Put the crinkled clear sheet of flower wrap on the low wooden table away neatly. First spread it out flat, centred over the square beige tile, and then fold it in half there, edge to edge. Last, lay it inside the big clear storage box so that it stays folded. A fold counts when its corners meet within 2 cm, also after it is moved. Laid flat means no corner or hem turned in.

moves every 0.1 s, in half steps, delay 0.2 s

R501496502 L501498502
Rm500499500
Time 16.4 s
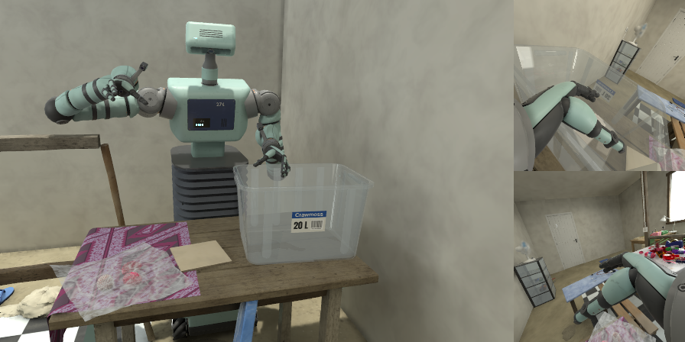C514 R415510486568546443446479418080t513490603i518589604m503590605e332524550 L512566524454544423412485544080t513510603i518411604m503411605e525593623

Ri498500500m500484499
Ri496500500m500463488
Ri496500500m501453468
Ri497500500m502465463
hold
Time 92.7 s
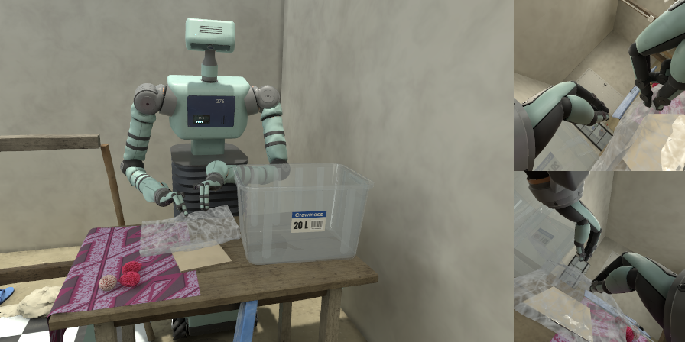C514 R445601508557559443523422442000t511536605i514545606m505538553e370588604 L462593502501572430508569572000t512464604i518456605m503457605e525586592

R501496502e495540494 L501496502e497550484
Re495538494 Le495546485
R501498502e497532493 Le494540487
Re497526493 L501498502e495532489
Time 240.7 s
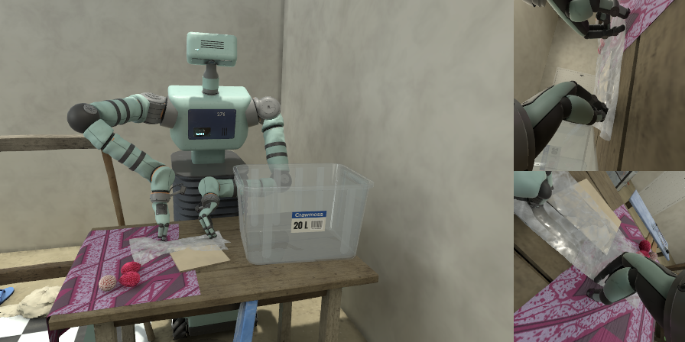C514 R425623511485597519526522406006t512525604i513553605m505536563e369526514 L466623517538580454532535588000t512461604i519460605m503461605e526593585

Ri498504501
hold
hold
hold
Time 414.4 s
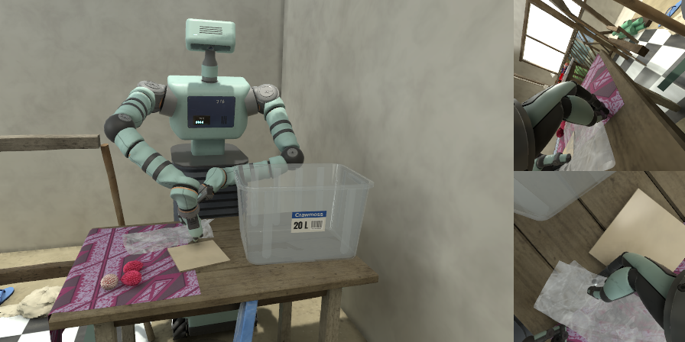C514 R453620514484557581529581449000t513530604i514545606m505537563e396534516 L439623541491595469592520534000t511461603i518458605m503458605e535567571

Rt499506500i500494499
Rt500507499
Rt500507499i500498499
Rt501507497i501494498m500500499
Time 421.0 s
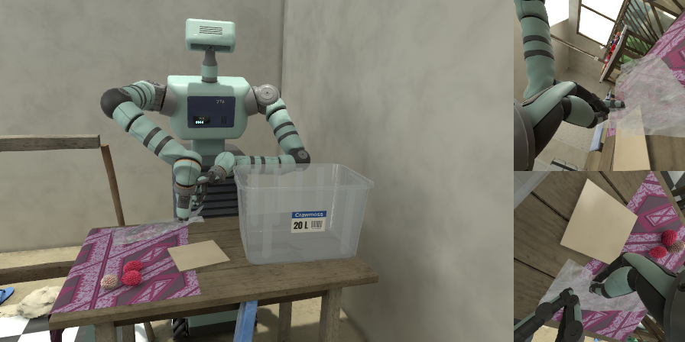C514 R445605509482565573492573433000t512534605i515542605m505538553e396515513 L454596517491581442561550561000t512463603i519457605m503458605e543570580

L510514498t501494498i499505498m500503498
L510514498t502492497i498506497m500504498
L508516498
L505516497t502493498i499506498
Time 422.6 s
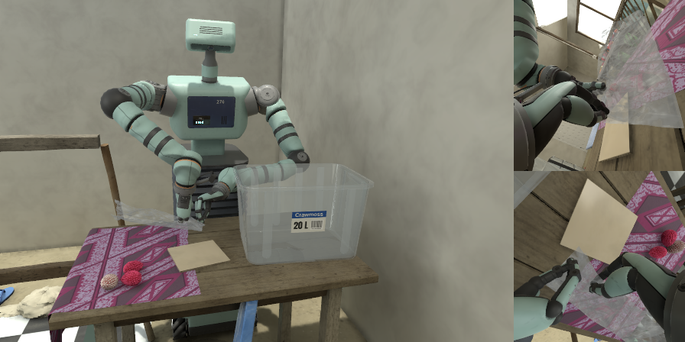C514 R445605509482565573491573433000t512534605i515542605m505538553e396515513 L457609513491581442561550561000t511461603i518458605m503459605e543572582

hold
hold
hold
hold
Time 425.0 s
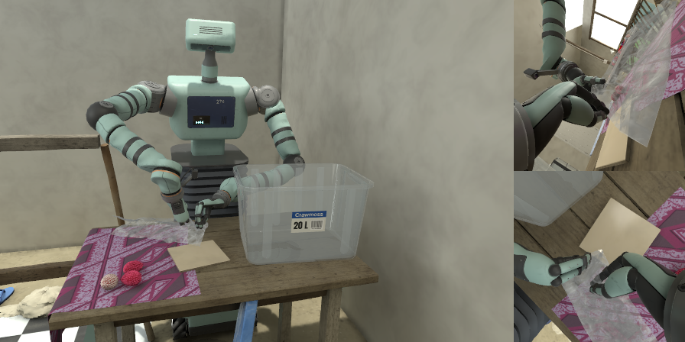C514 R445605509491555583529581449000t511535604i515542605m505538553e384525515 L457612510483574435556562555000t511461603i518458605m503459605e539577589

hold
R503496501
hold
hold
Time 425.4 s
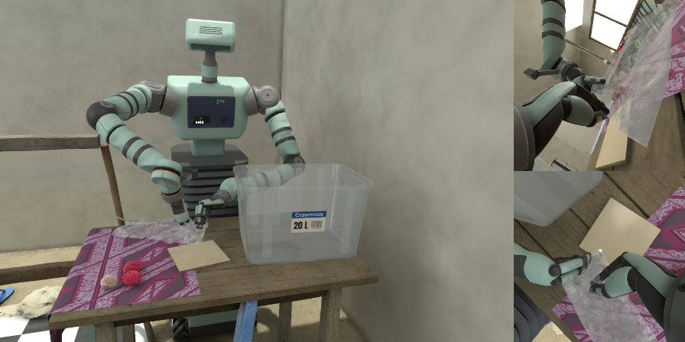C514 R445605509491555583529581449000t511535604i515542605m505538553e384525515 L457612510483574435556562555000t511461603i518458605m503459605e539577589

hold
R499498503
hold
hold
hold
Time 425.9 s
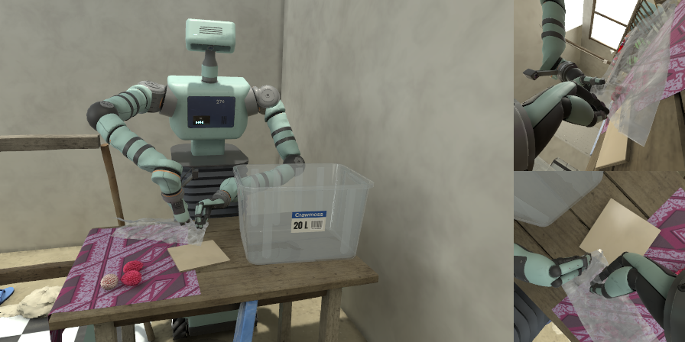C514 R445605509491555583529581449000t511535604i515542605m505538553e384525515 L457612510483574435556562555000t511461603i518458605m503459605e539577589

hold
hold
hold
hold
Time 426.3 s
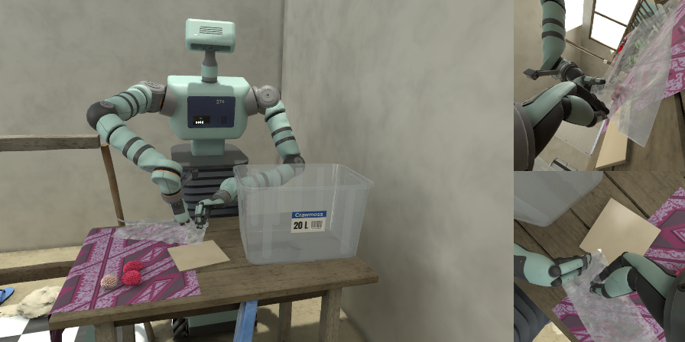C514 R445605509491555583529581449000t511535604i515542605m505538553e384525515 L457612510483574435556562555000t511461603i518458605m503459605e539577589

hold
L503492505499500498500
L504488509501498497500
L507486510501498497500
L507484510500498496500
L505484511500498496500
L505484511
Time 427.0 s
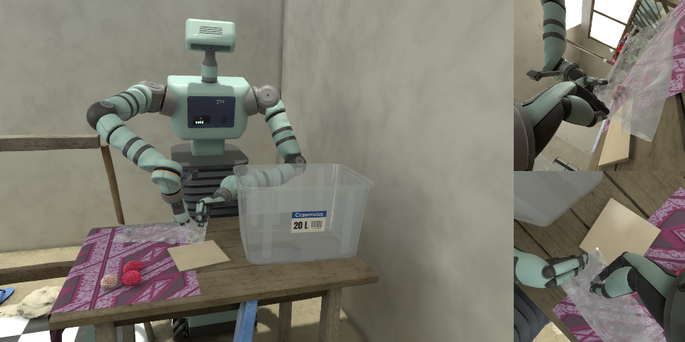C514 R445605509491555583529581449000t511535604i515542605m505538553e384525515 L458610511485574435556561556000t511461603i518458605m503459605e541577589

L506480513501500497500
L506476513503500496500
L505472515504500494500
L504468518504500494500e516482486
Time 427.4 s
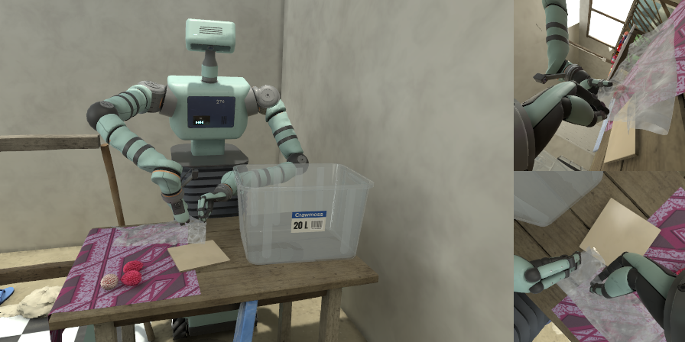C514 R445605509491555583529581449000t511535604i515542605m505538553e384525515 L459606513488575435557559557000t511461603i518458605m503459605e544575588

L504468518503500496500e514484487
L503468521504500498500
L500464524505500497500
L498460525505500497500
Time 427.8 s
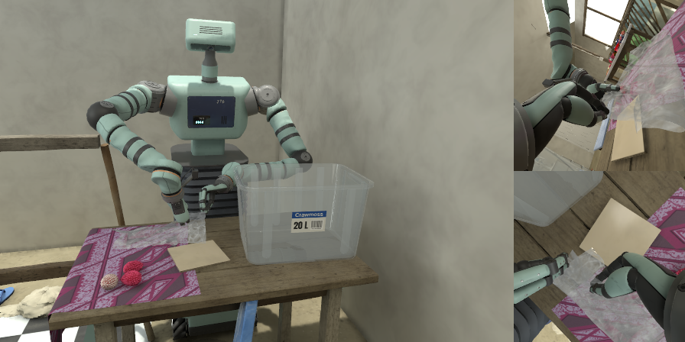C514 R445605509491555583529581449000t511535604i515542605m505538553e384525515 L460600517491577437559555559000t511461603i518458605m503459605e547572587

L498460529505502497500
L497458530504502498500t502497499i499504498m501502498
L497464526504502500500t502501500i500501499m500501499e507490492
L498474519i500501500e505490491
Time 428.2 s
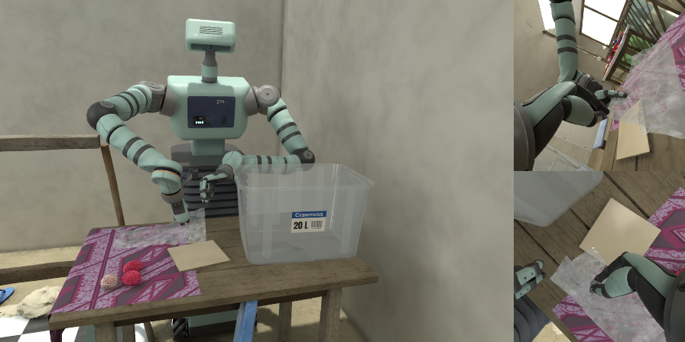C514 R445605509491555583529581449000t511535604i515542605m505538553e384525515 L460593522491580440561552561000t511461603i518458605m503459605e549571586

L498486510t501501500
Lt501500500
hold
hold
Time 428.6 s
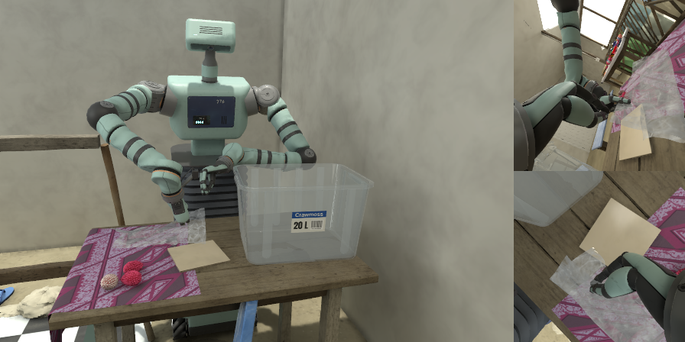C514 R445605509491555583529581449000t511535604i515542605m505538553e384525515 L460588526491581442561550561000t511462603i518457606m503458605e549570585

R502502499
R502510495499502503500
R501514493
R500516491497502504500
R502518490497502504500
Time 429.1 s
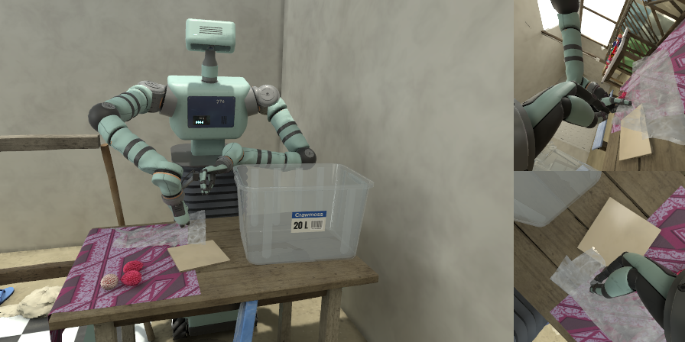C514 R445607508491555583528581449000t511535604i515542605m505538553e386527515 L460588526491581442561550561000t511462603i518457606m503458605e549570585

R503518492497504504500e522510499 Lm501502500
R502516495 Lt501500500
R499514494498504501500
R500516496498506501500
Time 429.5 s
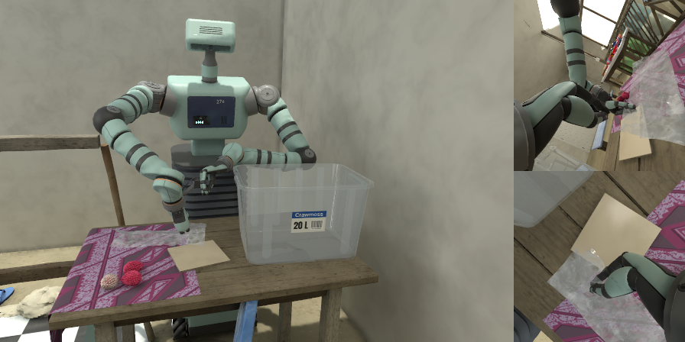C514 R446612505492556582525581447000t511534604i515542605m505538553e389529515 L460588526491581442561550561000t512463603i518457606m503458606e549570585

R500516496498506501500 Lm500501499
R500516496500506500500
R501516497500506500500
R501514497
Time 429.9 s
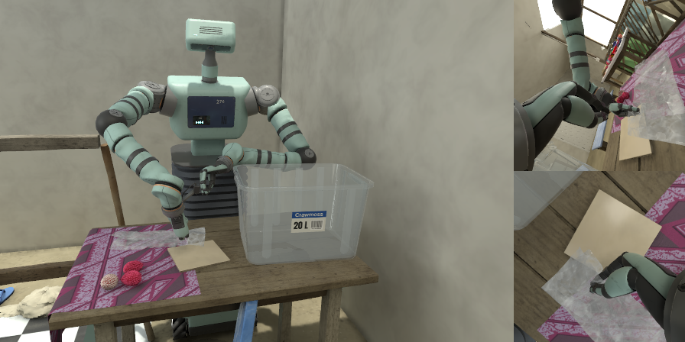C514 R446616504495556583522581446000t511534605i515542605m505538553e390532515 L460588526491581442561550561000t512463603i518457606m503459606e549570585

R499510498498504501500
R498506501
R498500501
hold
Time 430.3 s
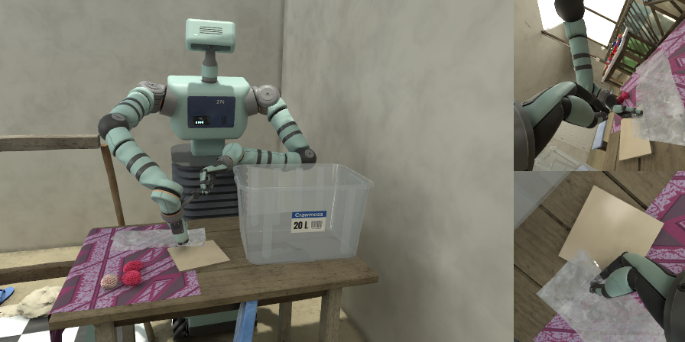C514 R446619503497557582520581445000t511534605i515542605m505538553e391534516 L460588526491581442561550561000t512463603i518457606m503458605e549570585

hold
hold
hold
hold
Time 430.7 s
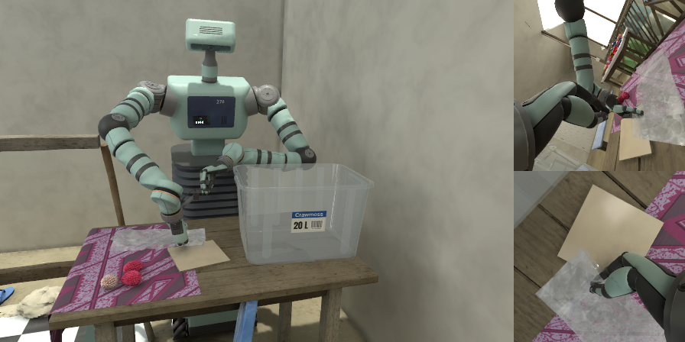C514 R446619503497557582520581445000t511534605i515542605m505538553e391534516 L460588526491581442561550561000t512463603i518457606m503458605e549570585

hold
Rt503512496 Lt500500499i500501499
Rt503507497i500494497m500499502
Rt502497499i498505500m500498506 Li500501500
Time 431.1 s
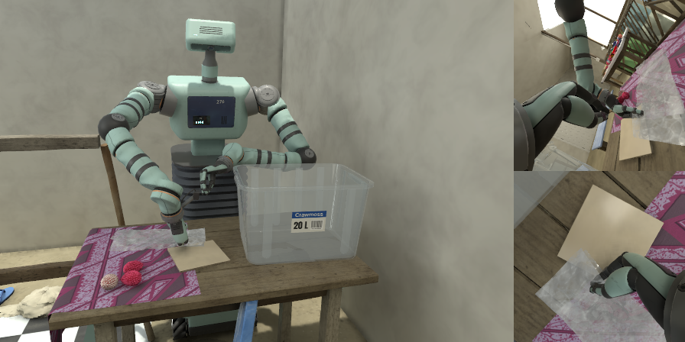C514 R446619503497557582520581445000t511534605i515542605m505538553e391534516 L460588526491581442561550561000t512463603i518457606m503458605e549570585

Rt502491500i498512500m500499506
Rt503490500i498513500m500499507
Rt502491500m500500505
Rt500496500i499504500m500500502
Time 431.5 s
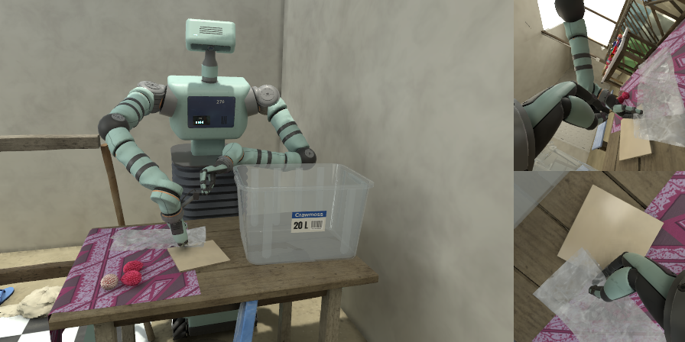C514 R446619503497557582520581445003t512528604i513551605m505536559e391534516 L460588526491581442561550561000t511463602i519457606m503459605e549570585

Rm500501501
hold
Lt500499500
Rt500503500i500499500
R501500502t500505500i500497500
R501502502 Li500502499
R499504503t500504500i500497500
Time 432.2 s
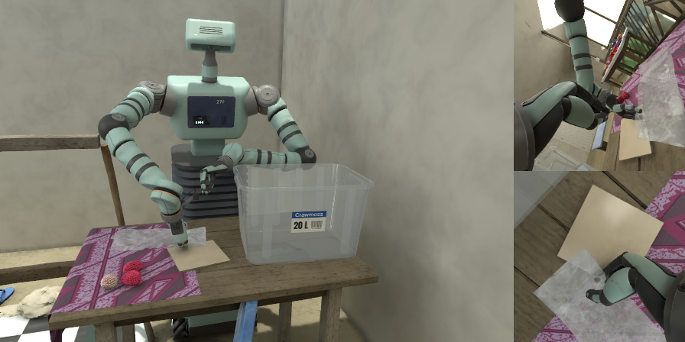C514 R446619503497557582520581445008t513525604i513554605m505537562e391534516 L460588526491581442561550561000t511463602i519457606m503459605e549570585

R499504503t500504500i500497500
R501506502t500504500i500497500 Lt500499500
R499510503t500504500i500497501m500500501
R500514504502500499500t500504500i500497501 L501498502
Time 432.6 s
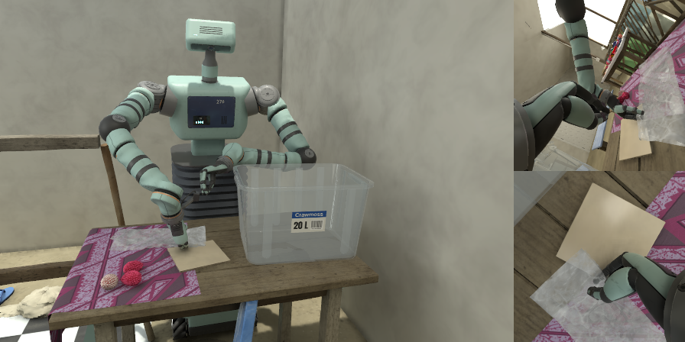C514 R446621503497557582520581445000t513530604i513549605m505536561e392535516 L460588526491581442561550561000t511463602i519458605m503459605e549570585

R500518504t500504500i500497500
R499522507t500504500i501496499
R497526508i501497500
R498528510t500502499i500498500
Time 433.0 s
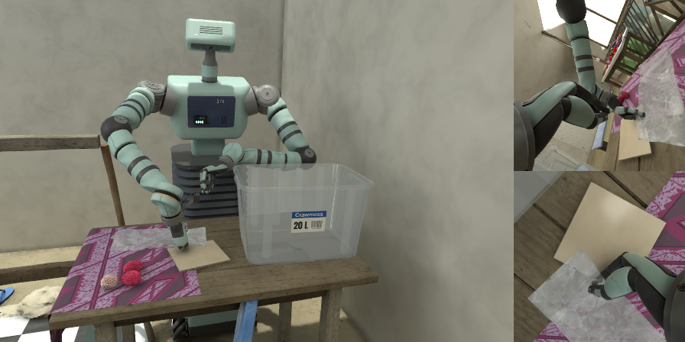C514 R446622502498558581520580443000t513532605i514543605m506533558e393536517 L460588527491581442561551561000t511463603i519458605m503459605e550570585

R496532511i500499500
R495534513t500506498
R499500498500500500500t500513497i500501500m499506509 L498500496
Rt501517495i500498499m499507508
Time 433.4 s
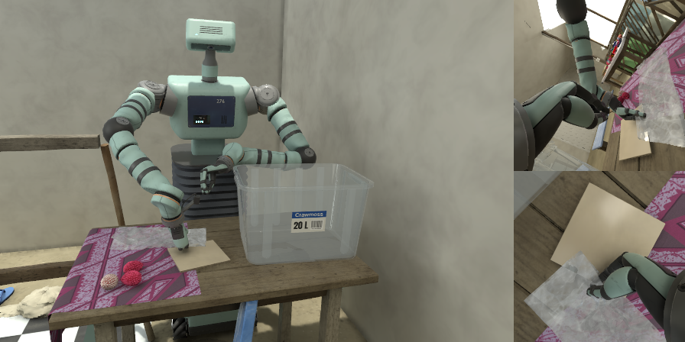C514 R447623501498560580520579442000t513527606i515537603m506530552e394538517 L460588527491581442561551561000t511463603i519458605m503459605e550570585

Rt501519494i501493497m500504504 L499496498
Rm500503502 Li499502499
Rt502516495m500503501
R498504505
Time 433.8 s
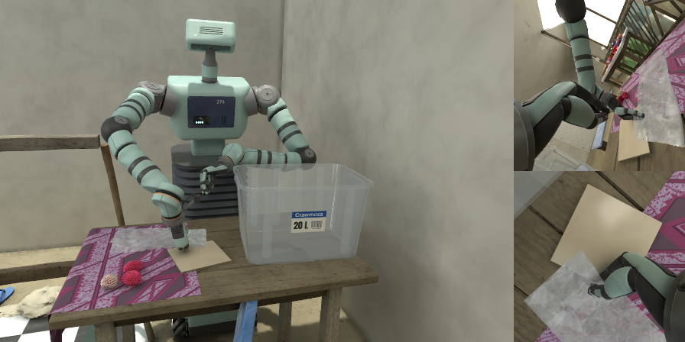C514 R447623501498561579520578440000t512531605i515539604m506533555e393536517 L460588526491581442561550561000t511463603i519458605m503459605e550570585

R498502505m500502501
R498500505m500502501
R498498505
R498496505m500502501
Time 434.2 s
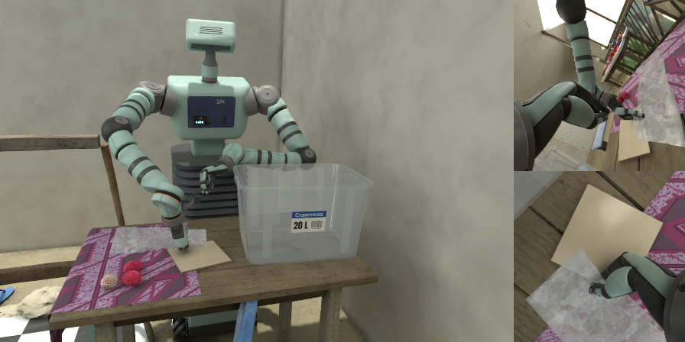C514 R447623501498560580520578441000t511533605i514540604m506534553e393536517 L460588526491581442561550561000t511463603i518457605m503459605e550570585

R498496505m500502500
R499496503
hold
Rm500501500
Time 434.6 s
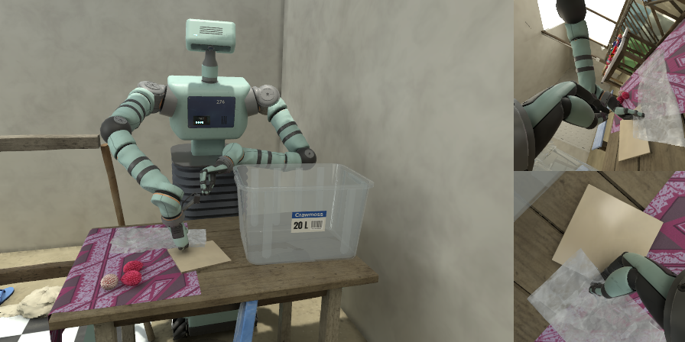C514 R447622501498560580520579442000t511533605i514540605m506536553e392536516 L460588526491581442561550561000t511463603i518457605m503459605e549570585

hold
Li500501500
Rm500501500
R499494503502500499500
R499482507504500500500t502507497i500498498m500500502
R498474510507498501500t502497499i499508501m500500505 Li499502499
R499482507t501491500i498514501m500498507
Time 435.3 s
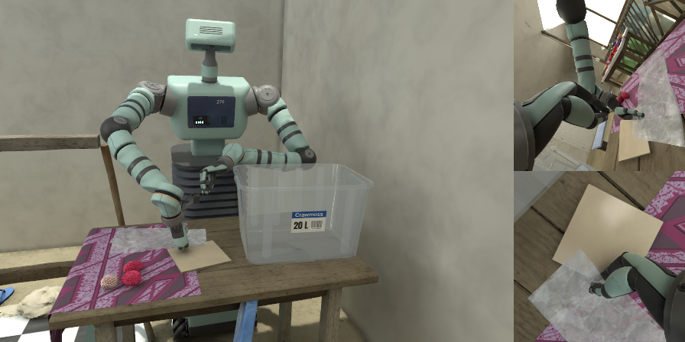C514 R447621501498558581520580443000t511533605i514540605m506538553e392535516 L460588526491581442561550561000t511463603i519457606m503459605e549570585

R500492504503500501500t502490500i499513501m500499507
hold
R500498500t500497500
R502496495i500501500
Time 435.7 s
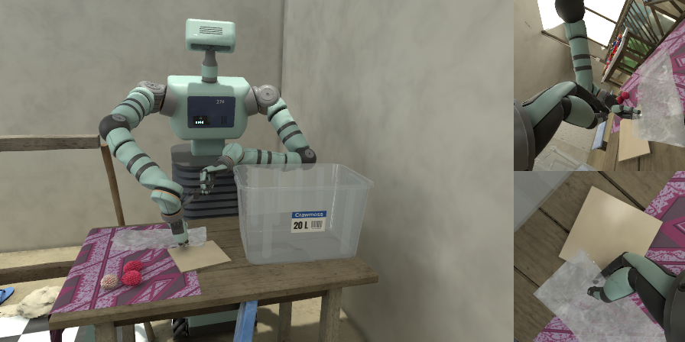C514 R447618502497556583520582446007t513525605i513553605m506536561e392534516 L460588526491581442561550561000t511463603i518457605m503459605e549570585

R502496490
R504494485
R507494481
R506494480
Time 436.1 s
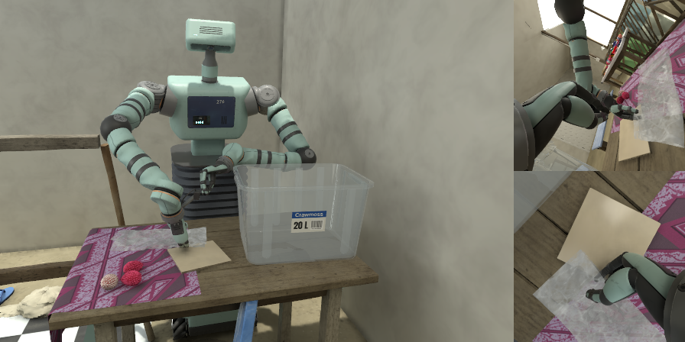C514 R447618500497556583520582446009t512524605i513555606m506536562e394535516 L460588526491581442561550561000t511463603i518457605m503459605e549570585

R506496480
R506496480
R506494484
R504494485
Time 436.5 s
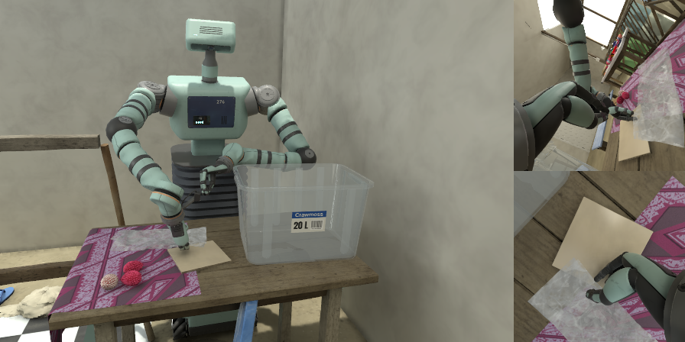C514 R448618495497556583520582446009t512524605i513555606m506536562e399537517 L460588526491581442561550561000t511463603i518457605m503459605e549570585

R503494488
hold
hold
R497496504
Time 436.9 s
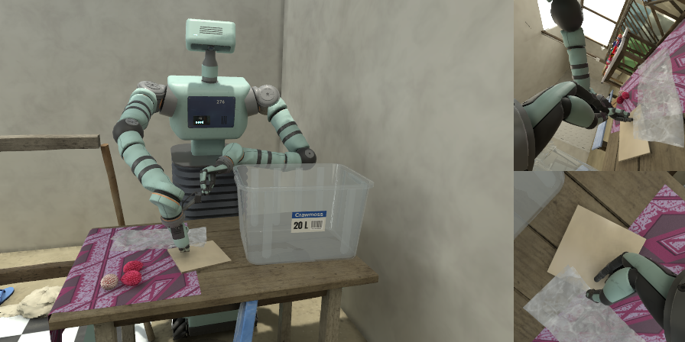C514 R449617491497556583520582446009t512524605i513555606m506536562e402538517 L460588526491581442561550561000t511463603i518457605m503459605e549570585

R489492501500502500500 L494498501501500497500
R479488499500504500500 L487496500504500494500t499500500
R465486496499508498500 L472496497508498489500i500502500
R451486494500510500500 L461496496512498483500
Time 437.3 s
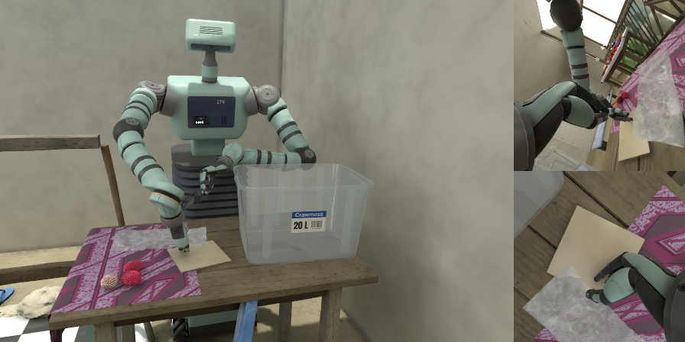C514 R448616491498556583519582446009t512524605i513555606m506536562e400537517 L459588526492582443562549561000t511463603i518457605m503459605e548570584

R440488495500508500500e457486498 L452496496514498478500
R437492497500508500500 L449496495516498477500i500502499
R434494496500508500500 L447496496516500477500e425494458
R431496495500506500500 L449496495514500478500e423492463
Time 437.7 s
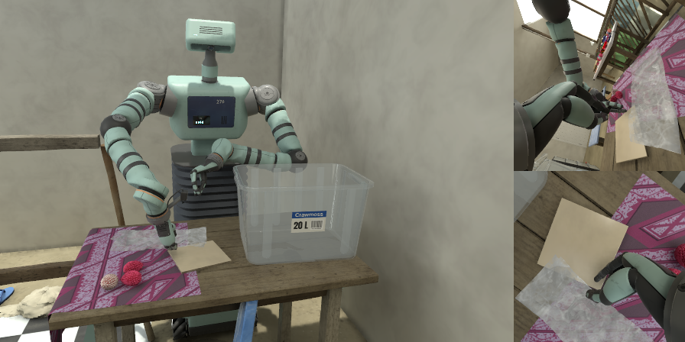C514 R437614490504556583516581444009t512524605i513555606m506536562e388533516 L450588525504587451566534566000t511464603i518457606m503459605e533571576

R437498497500506500500 L454496495513498481500e425494471
R444500498500506500500 L459496497514498482500e433492479
R451502499500504500500 L471496498509500487500
R455504499501504502500 L483494501505500491500
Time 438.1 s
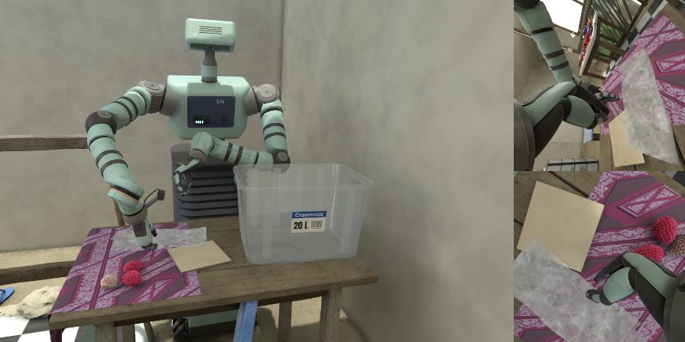C514 R423615488508556582513581443009t512524605i513555606m506536562e378532518 L440589524519590461570516570000t511464603i518457605m503459605e517570569

R458506500501504502500 L493496503
R461506501500504500500
R468504502
R476502500498502501500 L501496502i499502499
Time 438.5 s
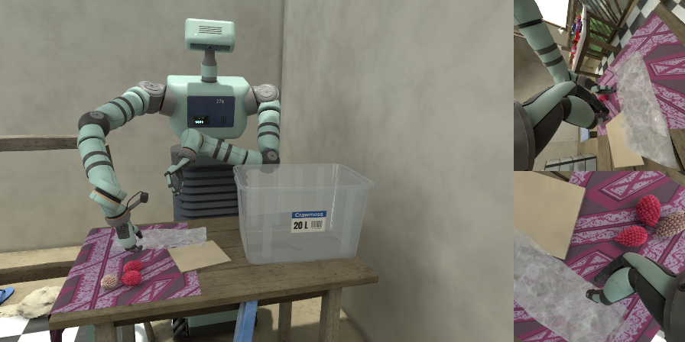C514 R414616488511556582511582443009t512524605i513555606m506536562e375533519 L437588524524590464570509570000t511464603i518457605m503459605e513570569

R487500501
hold
hold
hold
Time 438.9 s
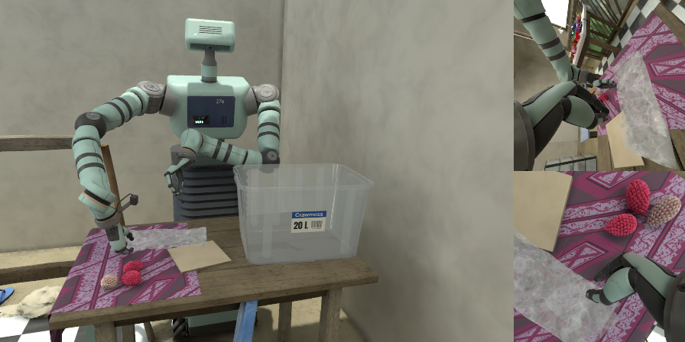C514 R408618487512556582511581443009t512524605i513555606m506536562e372533520 L436588524524590464571509570000t511464603i518457605m503459605e513570569

hold
hold
L503498501
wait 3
R507496510 Lt500500499
R510496517
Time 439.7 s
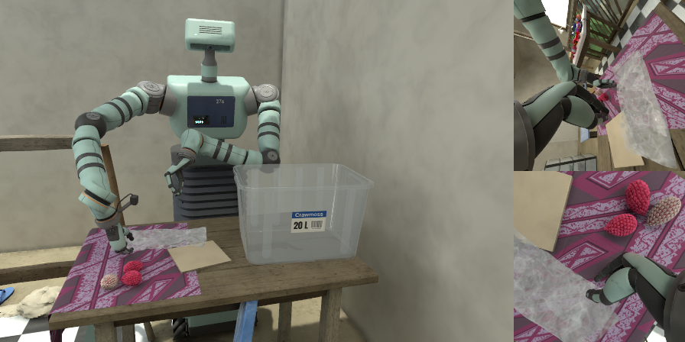C514 R408618487512556582511581443009t512524605i513555606m506536562e372533520 L437588524524590464571509570000t511464603i518457605m503459605e513570569

R508496523 L502496504
R505496524 Lt500499500
R500496524
R499496522
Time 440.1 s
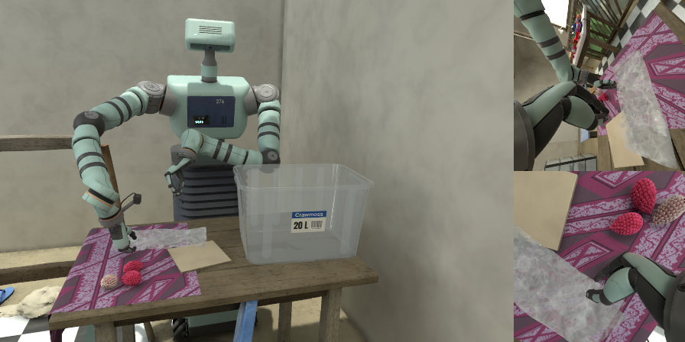C514 R410618491512556582511581443009t512524605i513555606m506536562e369532521 L437588524524590464571509570000t511464602i518458605m503459605e513570569

R499496521
R498496519
hold
hold
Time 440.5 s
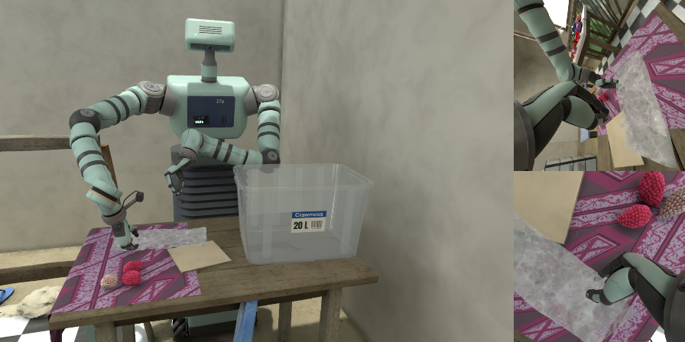C514 R410618495512556582511581443009t512524605i513555606m506536562e367531522 L437588524524590464571509570000t511464603i518458605m503459605e513570569

hold
hold
hold
R502496504500496500500
R502496504501492502500
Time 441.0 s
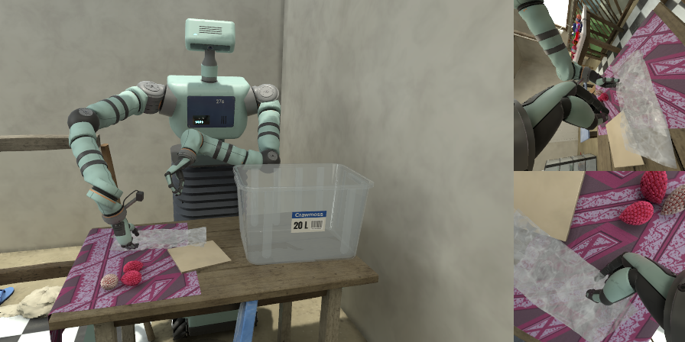C514 R410618496512556582511581443009t512524605i513555606m506536562e366531522 L437588524524590464571509570000t511464603i518458605m503459605e513570569

R504496503499484503500
R504496503497476504500
R502496504498472505500
R502496504500472504500e528502489
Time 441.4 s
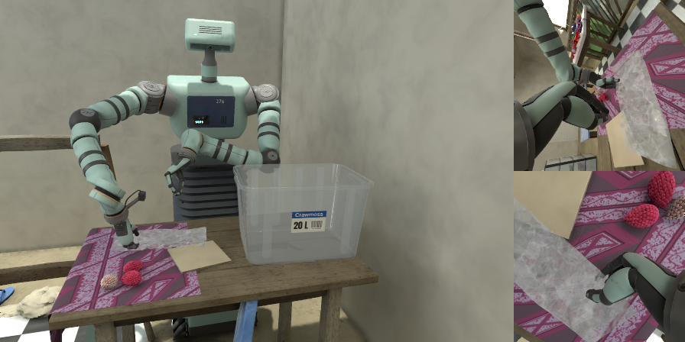C514 R410618496501557582516581444009t512524605i513555606m506536562e368531521 L437588524524590464571509570000t511464603i518458605m503459605e513570569

R504496503499480503500
R504496503498488501500
hold
hold
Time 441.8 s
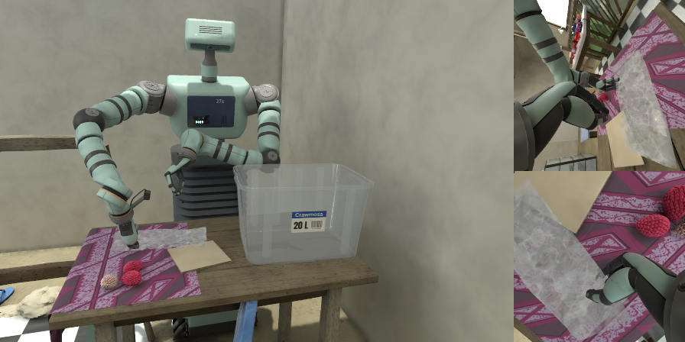C514 R410618496487557581523581447009t512524605i513555606m506536562e371531520 L437588524524590464571509570000t511464603i518458605m503459605e513570569

Rt500503500i500497500
Rt500506500i500495500
Ri500494500
Rt500505500i500494500
Rt500505500i500494500
